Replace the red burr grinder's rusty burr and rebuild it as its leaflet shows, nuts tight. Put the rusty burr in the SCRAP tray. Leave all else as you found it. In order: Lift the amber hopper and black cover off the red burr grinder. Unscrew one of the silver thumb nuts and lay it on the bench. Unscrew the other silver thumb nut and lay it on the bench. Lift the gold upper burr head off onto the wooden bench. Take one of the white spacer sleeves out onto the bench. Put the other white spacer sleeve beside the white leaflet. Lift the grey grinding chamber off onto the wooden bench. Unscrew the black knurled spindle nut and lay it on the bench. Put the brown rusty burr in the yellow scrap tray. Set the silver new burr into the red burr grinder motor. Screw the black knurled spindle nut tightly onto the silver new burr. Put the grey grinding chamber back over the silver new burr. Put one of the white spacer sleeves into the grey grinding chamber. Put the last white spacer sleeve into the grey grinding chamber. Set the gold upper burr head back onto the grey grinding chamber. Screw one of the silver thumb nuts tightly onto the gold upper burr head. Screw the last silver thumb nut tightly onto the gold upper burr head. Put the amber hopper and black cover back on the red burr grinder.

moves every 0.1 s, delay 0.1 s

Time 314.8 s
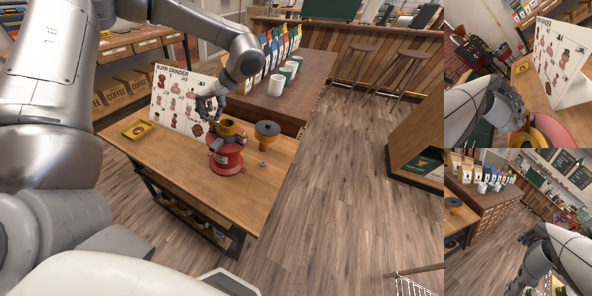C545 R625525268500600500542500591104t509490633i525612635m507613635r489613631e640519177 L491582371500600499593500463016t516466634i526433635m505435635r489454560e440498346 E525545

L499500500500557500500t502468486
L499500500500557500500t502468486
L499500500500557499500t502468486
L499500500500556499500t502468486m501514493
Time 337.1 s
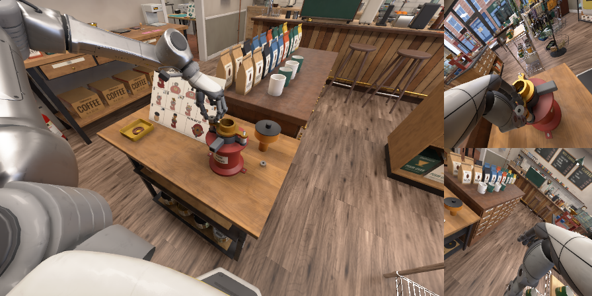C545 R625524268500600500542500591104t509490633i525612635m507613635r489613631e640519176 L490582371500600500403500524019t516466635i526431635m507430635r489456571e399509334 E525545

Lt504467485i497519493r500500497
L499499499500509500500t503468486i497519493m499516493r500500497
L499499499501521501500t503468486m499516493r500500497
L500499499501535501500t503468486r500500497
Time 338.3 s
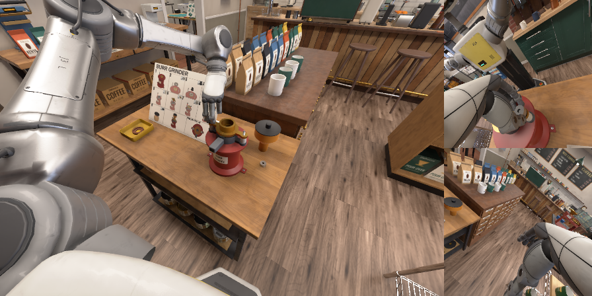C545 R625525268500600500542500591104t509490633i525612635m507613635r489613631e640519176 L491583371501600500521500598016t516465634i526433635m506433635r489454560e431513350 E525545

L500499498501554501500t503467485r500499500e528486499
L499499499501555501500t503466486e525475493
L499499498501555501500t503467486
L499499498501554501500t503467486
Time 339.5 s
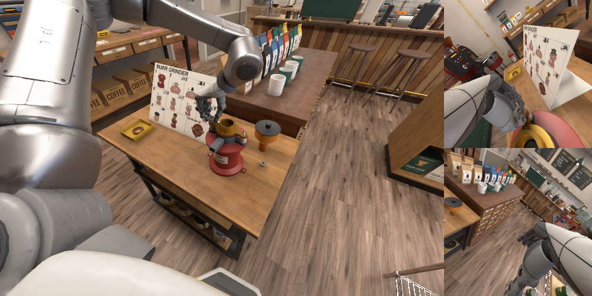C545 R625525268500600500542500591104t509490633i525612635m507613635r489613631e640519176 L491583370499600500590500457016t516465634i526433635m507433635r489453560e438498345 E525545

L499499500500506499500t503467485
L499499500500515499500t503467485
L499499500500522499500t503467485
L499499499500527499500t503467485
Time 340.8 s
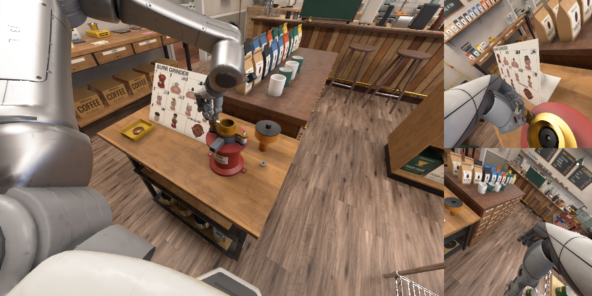C545 R625525268500600500542500591104t509490633i525612635m507613635r489613631e640519177 L491583370500600500555500417016t516465634i525431636m506434635r489453560e426497342 E525545

L501499501500522499500t502467485
L501499501500527500500t502467485m500511494e476502492
L502499501500526499500t502467485i497521492
L502499501500523499500t502467485m500509495
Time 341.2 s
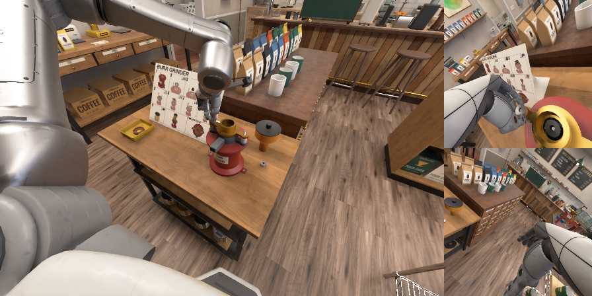C545 R625524268500600500542500591104t509490633i525612635m507613635r489613631e641519177 L491583370499600500525500403015t516465634i525430636m506436634r489453560e417498339 E525545

L503498500500516499500t502468486i497522492m500508496
L504498500t502468486m500506497
Lt502468486
Lt501467486
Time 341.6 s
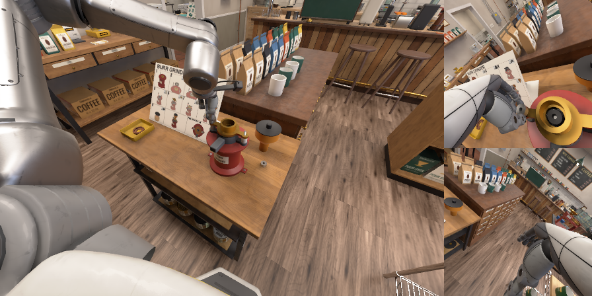C545 R625524268500600500542500591104t509490633i525612635m507613635r489613631e641519176 L491583370499600500507500400014t516464634i525430636m506438633r489453560e413499337 E525545

Lt501470488i498520493
L504498500500500499500t500486496i499509498m500502499
Lt500501500i499500500m500499500
Li500499500
hold
L504498500500499499500t500500499i500499500m501498500
Lt500501499i500498499m501497500
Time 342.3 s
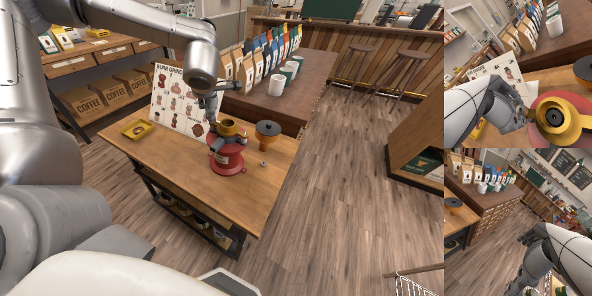C545 R625524268500600500542500591104t509490633i525612635m507613635r489613631e641519176 L491583370499600499508499400017t516467634i525428636m505438633r489453560e412499337 E525545

Lt499505500i500495500m501491501r500501502
L501498498500500500500t499505500i501497500m501491501r500502505
L500492498i501500500m501491501r500501506
L499485499500500500500t500501501m501496501r500501506
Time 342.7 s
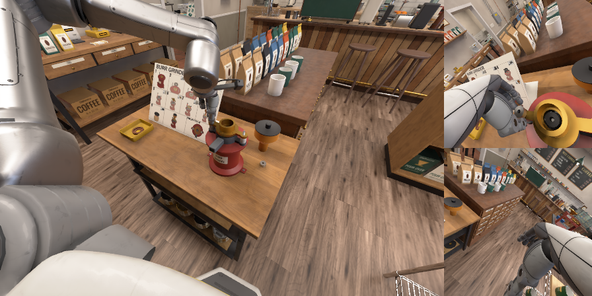C545 R625525268500600500542500591104t509490633i525612635m507613635r489613631e640519176 L491582370500600500508500400030t515472634i525425636m506428635r489455564e412499337 E525545

L500480499m500500501r500501505
L504478498500498500500m500502500r500502504e505489496
L518482494500492500500r500501503e526485503
L536487490500487500500e550484512
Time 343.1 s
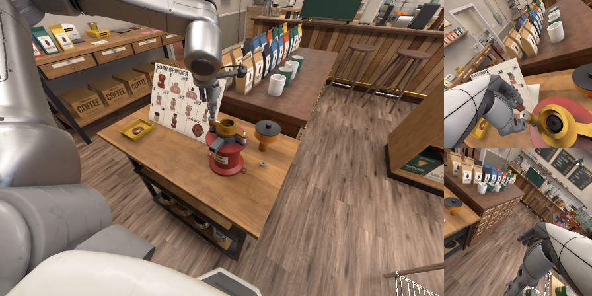C545 R625524268500600500542500591104t509490633i525612635m507613635r489613631e641519176 L493574370500600500511500401030t515472635i526426636m507426635r489457570e412496335 E525545

L551493487500483500500e569485515
L559496485500481500500e581489513
L561501484500480500500e584496508
L559506484500479500500
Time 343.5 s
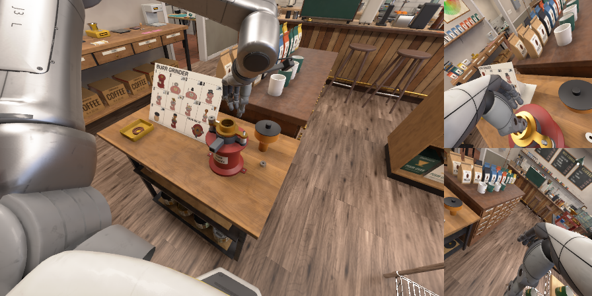C545 R625525268500600500542500591104t509490633i525612635m507613635r489613631e640519176 L516571364500600499536499407030t515472635i526426636m507427635r489457571e439490340 E525545

L554517485500480500500
L548531486500481500500
L535545490500483499500
L522555494501487499500
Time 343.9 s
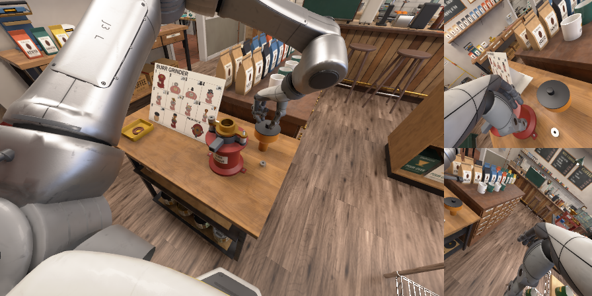C545 R625525268500600500542500591104t509490633i525612635m507613635r489613631e639519176 L540584358499600499565500424030t515472635i526426636m507427635r489457571e479499342 E525545

L509560497501490499500e533538507
L501561499500492499500e524539508
L498560500500494499500e519541508
L498558499500494499500e517541506
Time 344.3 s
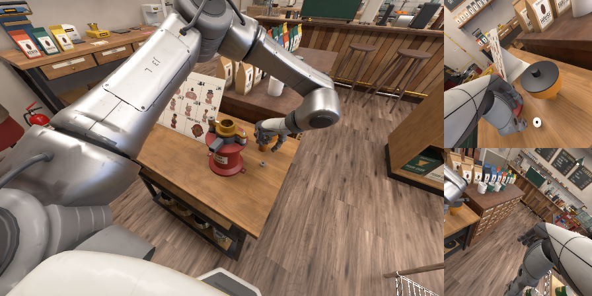C545 R624525268500600500542500591104t509490633i525612635m507613635r489613631e640519176 L543608357499600499574500433030t515472635i526426636m507427635r489457571e488512344 E525545

L499545499500496499500
L499529499501498499500
L498514499
hold
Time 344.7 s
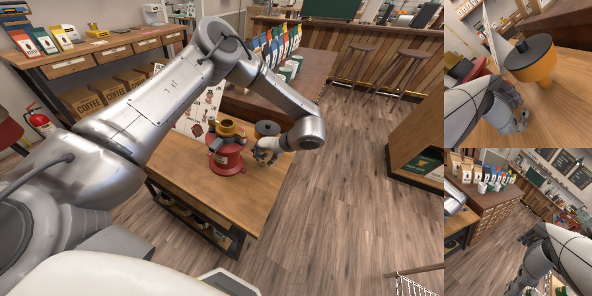C545 R624525268500600500542500591104t509490633i525612635m507613635r489613631e640519176 L543626357500600500578500437030t515472635i526426636m507427635r489457571e494526346 E525545

hold
hold
L499499500
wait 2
L498499501
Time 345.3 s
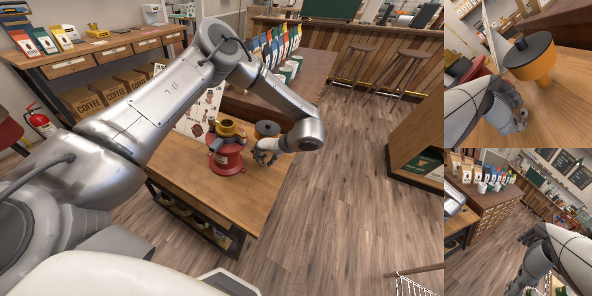C545 R624525268500600500542500591104t509490633i525612635m507613635r489613631e640519176 L543626357500600500578500437030t515472635i526426636m507427635r489457571e494526346 E525545

hold
hold
hold
L500503499
L500508498
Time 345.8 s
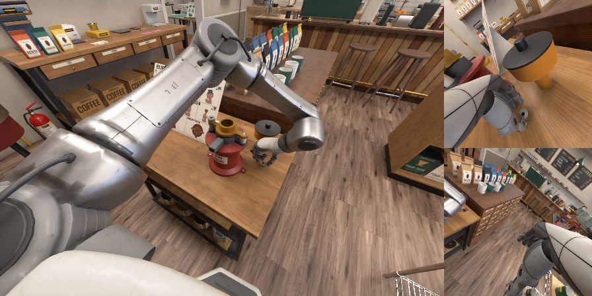C545 R624525268500600500542500591104t509490633i525612635m507613635r489613631e640519176 L543626357500600500578500437030t515472635i526426636m507427635r489457571e494526346 E525545

L499511498
L499510499
L499506499
hold
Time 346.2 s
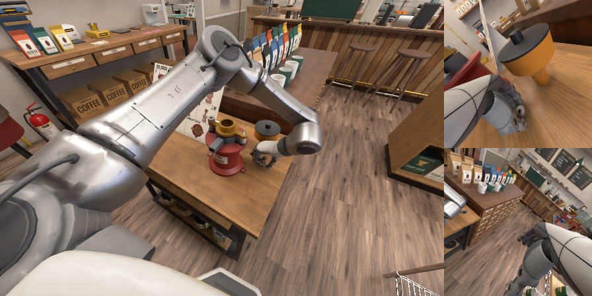C545 R624525268500600500542500591104t509490633i525612635m507613635r489613631e640519176 L543631357500600500578500437030t515472635i526426636m507427635r489457571e495530346 E525545

hold
hold
Lt501495500i500504500m500503501
Lt501494500i500506500m500504501
Lt501494500i500506500m500505500
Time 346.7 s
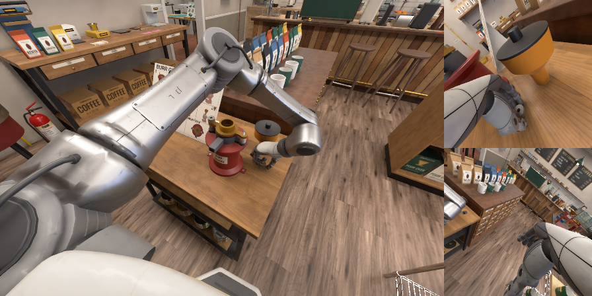C545 R624525268500600500542500591104t509490633i525612635m507613635r489613631e640519176 L543631357500600500578500437028t515471635i526427636m507427635r489457571e495530346 E525545

Lt500499499i500502499m500502499
Lt501487496i499506498m500506497r500500498
Lt502476491i498511496m500510495r500500497
Lt503470488i498515495m499514494r500500497
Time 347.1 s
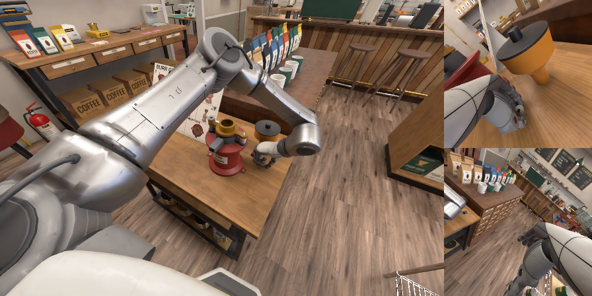C545 R624525268500600500542500591104t509490633i525612635m507613635r489613631e640519176 L543631357500600500578500437019t516467634i526431635m507431635r489457571e495530346 E525545

Lt503471488r500500497
L498494500500499500500t503472489i497516495r500500497
L498487500500498500500t502472489m500514494r500500497
L499475500500490500500t502472488r500499497
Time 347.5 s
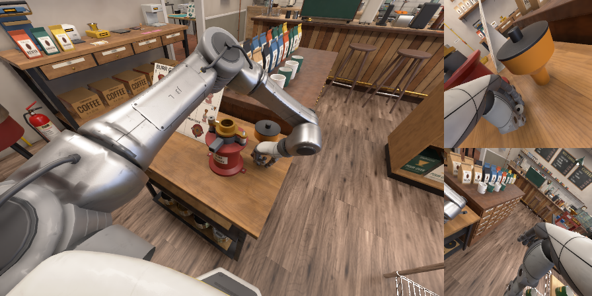C545 R624525268500600500542500591104t509490633i525612635m507613635r489613631e640519176 L543630357500600500578500437016t516464633i526432635m506432635r489456567e495529346 E525545

L499462499500475500500t502473489m500513495r500499497
L499451499499462500500t502472489r500499497
L499444500499455499500t502472488i498516494r500499497
L498441500499451500500t502473489i498515494e495486498
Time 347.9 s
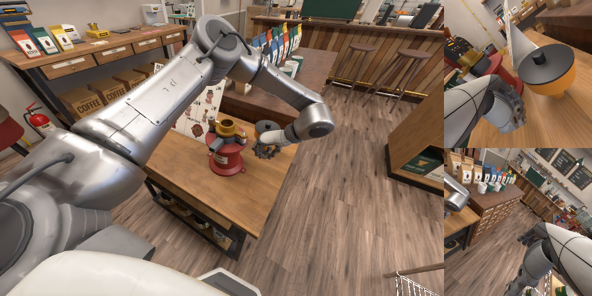C545 R624525268500600500542500591104t509490633i525612635m507613635r489613631e640519176 L543615357500600500594500467017t516465633i525432635m507432635r489455563e493524346 E525545

L497441500499448500500t502475490i498514495m500512495r500499499e496483497
L495446499499447500500t501475491r500499499e489485500
L492453499499447500500t501475491
L489461499499447499500t501476491
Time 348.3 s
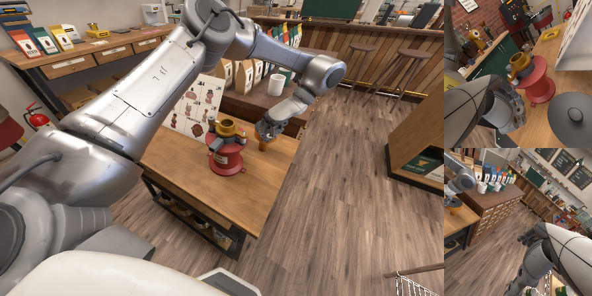C545 R624525268500600500542500591104t509490633i525612635m507613635r489613631e639519176 L543590356501600500591499542016t516465634i526432635m507432635r489454561e489516345 E525545

L486468499499447499500t501476491i497513496m499511495
L483474498498447499500t501476491
L481481497498446499500t501476491
L479487497498446499500t501476491
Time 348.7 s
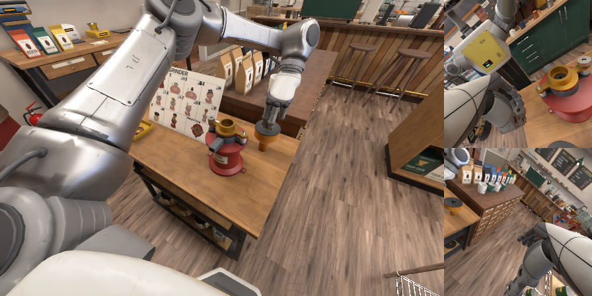C545 R624525268500600500542500591104t509490633i525612635m507613635r489613631e640519176 L538576356501600501533498594017t516465634i526432635m507432635r489454560e471512350 E525545

L478492496498446499500t501476491
L476496496498447499500t501476491
L476498496498447498500t501476491
L476499496498446498500t501476491e435485480
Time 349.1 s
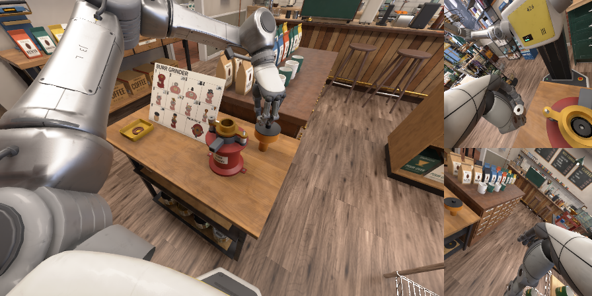C545 R625524268500600500542500591104t509490633i525612635m507613635r489613631e640519176 L529572354500600501455499589017t516465634i525432635m507432635r489454560e442507350 E525545

L476501496498446498500t501476491e443481474
L479502496498453498500t501476491
L485503496499465499500t501476491
L491506498500477499500t501476491
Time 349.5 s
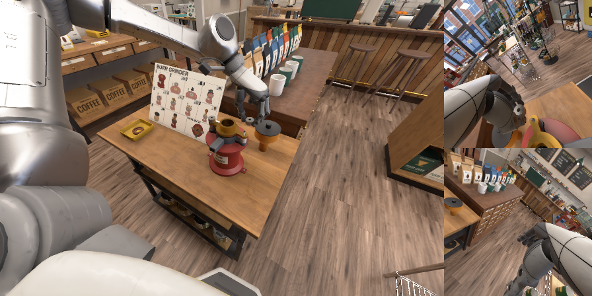C545 R625524268500600500542500591104t509490633i525612635m507613635r489613631e640519176 L520573353502600500405502533017t516465634i525432635m507432635r489454560e418499340 E525545

L496511499500487499500t501476491
L498510500500494500500t501476491
Lt500476491i498514495
L499500499t500476491m500511496
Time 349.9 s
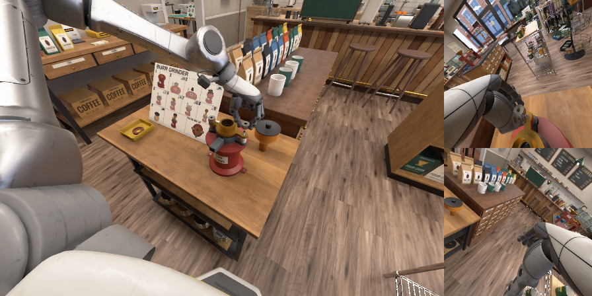C545 R625525268500600500542500591104t509490633i525612635m507613635r489613631e640519176 L518577353502600499400502509017t516465634i525432635m507432635r489454560e415496336 E525545

Lt500476491
Lt500476491
L498501500t500476491
L498505499t500476491
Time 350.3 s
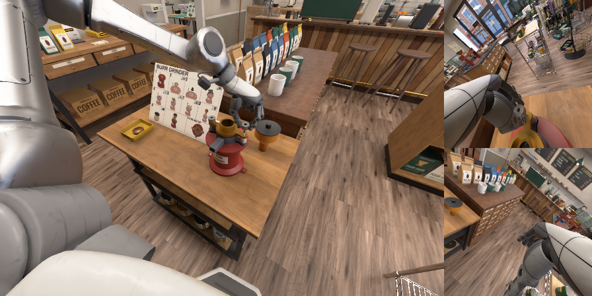C545 R625525268500600500542500591104t509490633i525612635m507613635r489613631e640519176 L518577353502600500400502509017t516465634i526432635m507432635r489454560e415496337 E525545

L498508499t500477491i498513495
L498508499t500477491
L499506499t500477492i498513496
L499506499t500475491
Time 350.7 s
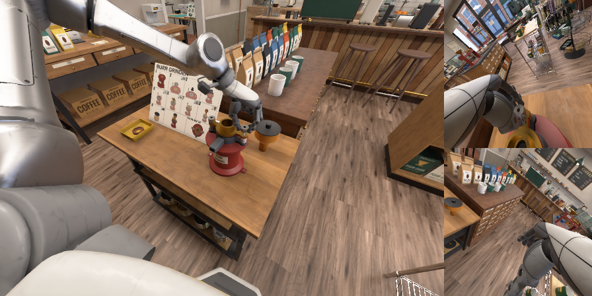C545 R625525268500600500542500591104t509490633i525612635m507613635r489613631e640519176 L518580353502600500400502509017t516465634i526432635m507432635r489454560e415498337 E525545

L499504499t500474490i497514495m499512495
Lt500475490
Lt500476491i498513495m499511495
Lt500476491
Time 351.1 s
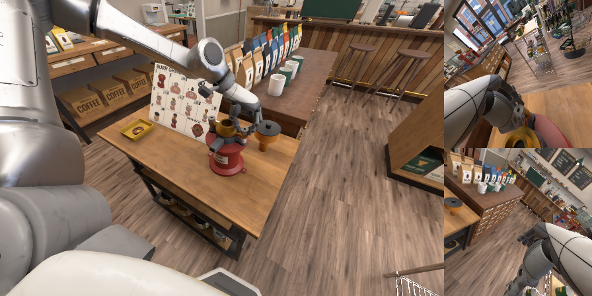C545 R625525268500600500542500591104t509490633i525612635m507613635r489613631e640519176 L518582353502600500400502509017t516465634i525432635m507432635r489454560e416498338 E525545

Lt500475490
L499500499500508500500t500474490i497513495m500512495
L499500499500521500500t500474490i497514496
L499500500501535501500t500473489
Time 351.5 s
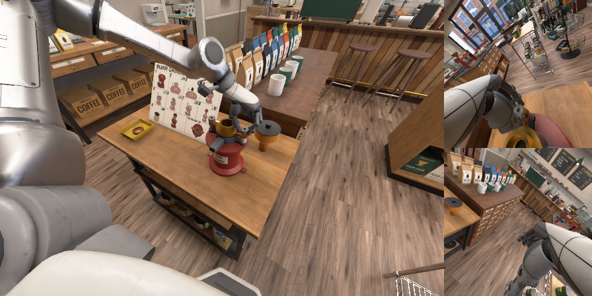C545 R625525268500600500542500591104t509490633i525612635m507613635r489613631e640519176 L518582353502600500403502524017t516465634i526432635m506432635r489454560e416502340 E525545

L499500500501548502500t500473489i498515495
L499500500501555502500t500474490
L499500500500557501500t500475491i498514495e548516521
L499500500500557501500t499476491m500512495
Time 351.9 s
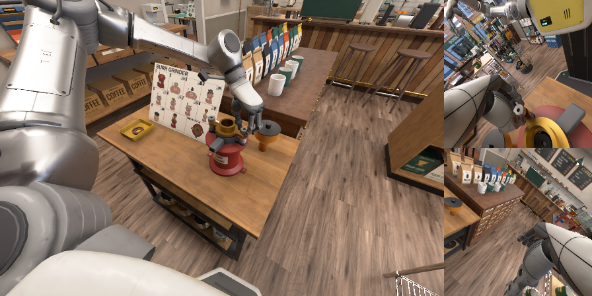C545 R625525268500600500542500591104t509490633i525612635m507613635r489613631e640519176 L518582353500600501439500579016t516465634i526432635m507432635r489454560e425509347 E525545

L499500500500557501500t499476491i497513495m500511495e556507512
L499500500500557501500t499477492i497512496
L499500501501557501500t499478492m499510496
L499500501501558501500t499477492e548498499
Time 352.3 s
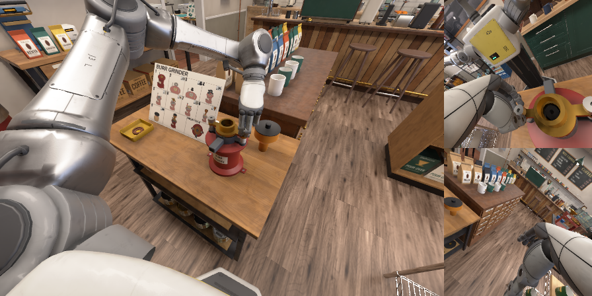C545 R625525268500600500542500591104t509490633i525612635m507613635r489613631e640519176 L518582353501600500521500598017t516465634i525432635m507432635r489454560e446513352 E525545

L500500500501558501500t499477492
L500500500502557501500t499476490i498514495m500511495e536484490
L500500500502556501500t499476490e532469482
L500500499502557501500t499476490e524467481
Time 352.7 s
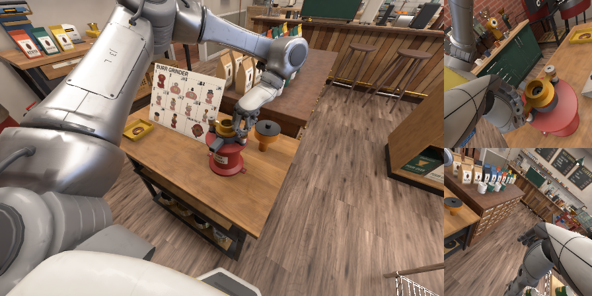C545 R625525268500600500542500591104t509490633i525612635m507613635r489613631e640519176 L519582353501600499588499547017t516465634i525432635m506432635r489454560e462509351 E525545

L499500499501558500500t499473489i498515495m500513495
L499500500501558500500t500470488i498517494m500514494e499481490
L499500500501557500500t500469487
L499499499501556500500t500470487i497516494
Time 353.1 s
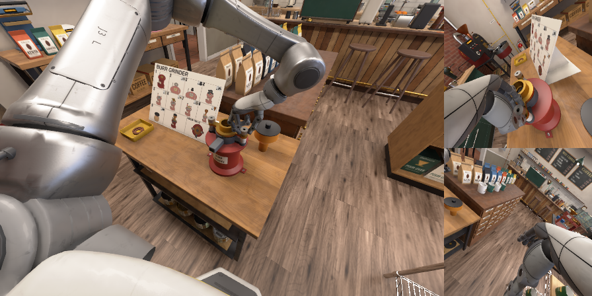C545 R625525268500600500542500591104t509490633i525612635m507613635r489613631e640519177 L519583353500600499588500453016t516465634i527433635m507432635r489454560e465496344 E525545

L499500500500557499500t500471488i497515495m499513495
L499500500500557499500t499472489i497514495m500511495
L499501500500557499500t499474490m501509496
L499500499499557499500t499475491i497512496
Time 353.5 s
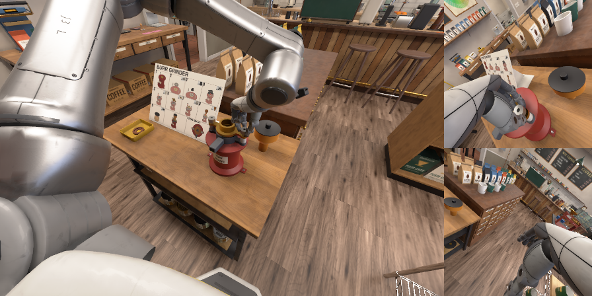C545 R625525268500600500542500591104t509490633i525612635m507613635r489613631e640519177 L519583353499600500532501405016t516465634i526433635m507432635r489454560e455493344 E525545

L499500499499557499500t498477491m500509496
L498500499499556499500t498477492i498511496e437515496
L498500499499554499500t498478492
L498500499499550498500t498476491i498512496
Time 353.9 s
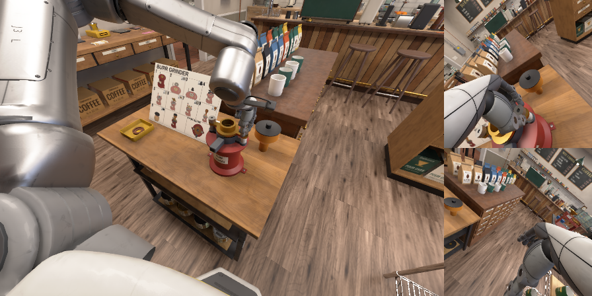C545 R625525268500600500542500591104t509490633i525612635m507613635r489613631e640519176 L519583352498600500441499419017t516466634i526433635m507432635r489454560e424499342 E525545

L498500499499541498500t499474490i498512496m499510496
L498500499499530498500t499473489i497514495m499511495
L499499499499514499500t499472489m499512495e491508500
Lt499472489m500512495
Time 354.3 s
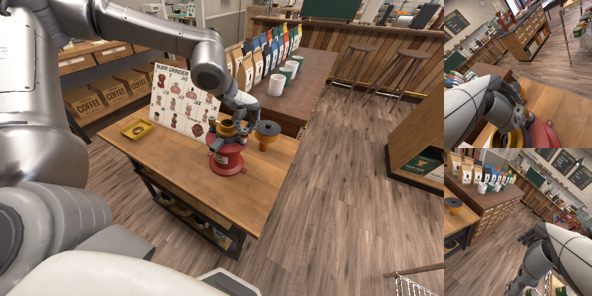C545 R625525268500600500542500591104t509490633i525612635m507613635r489613631e640519176 L518582352499600501411500454016t516465633i526432635m506432635r489454560e413506341 E525545

L499500499499500499500t499471488i498515494
Lt499472488
Lt499472489i498515495
Lt499483494i498509497m500507497
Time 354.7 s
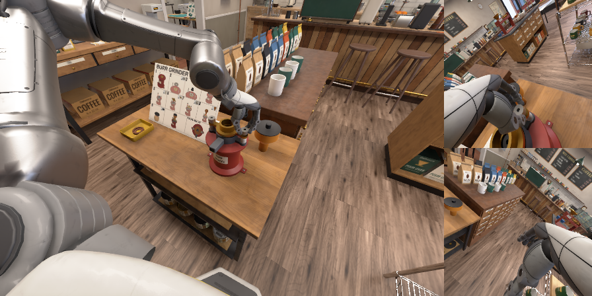C545 R625525268500600500542500591104t509490633i525612635m507613635r489613631e640519176 L518583352500600501411500454016t516465633i526433635m507432635r489454560e413506341 E525545

L499499499499499500500t500497500i499502500m500501500
Lt500501500i499500500m499500500
Li500499500m500499500
L499499498500495500500t500500499
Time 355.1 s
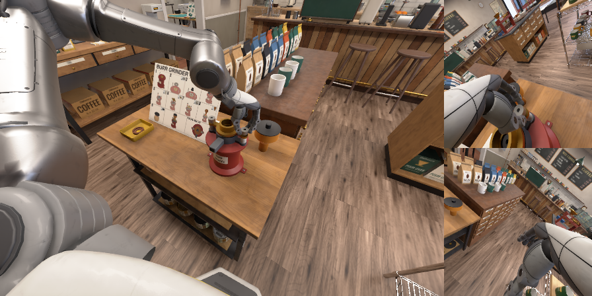C545 R625525268500600500542500591104t509490633i525612635m507613635r489613631e640519176 L518582352500600500412500453020t516467634i526431635m506431635r489454560e413506341 E525545

L499498498500483500500t500501500i500499500m500499500
L500496499500469501500t500503500i500497500m500497500
L501495498500455501500m500498499
L502495499501446501500
